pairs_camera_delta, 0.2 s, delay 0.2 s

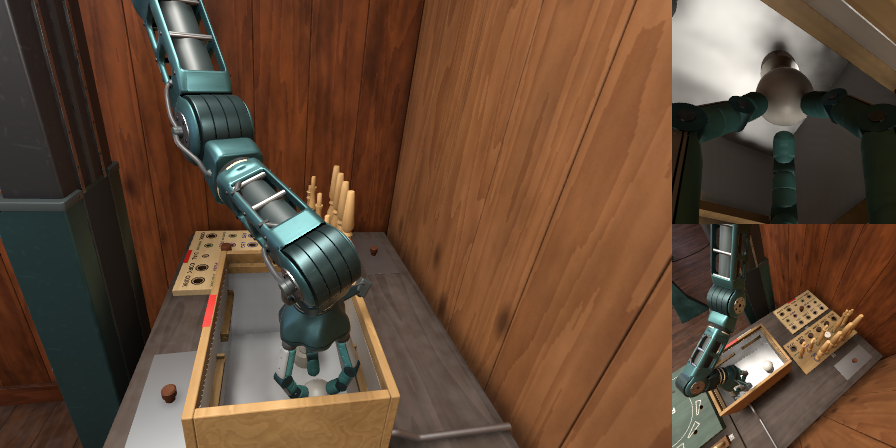R -29 226 502, 0 92 40, 20 39 -90, 30, tips 0 -23 152, 20 12 152, -20 12 153. Base. Camera 557, 8 -90 -44

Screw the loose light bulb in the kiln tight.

position x=+1 y=-1 z=+1 rotation rx=+0.3 ry=-49.4 rz=-21.7 grip=-1 thumb thumb_x=+0 thumb_y=+1 thumb_z=+0 index index_x=+0 index_y=+0 index_z=+0 middle middle_x=+0 middle_y=+0 middle_z=+0
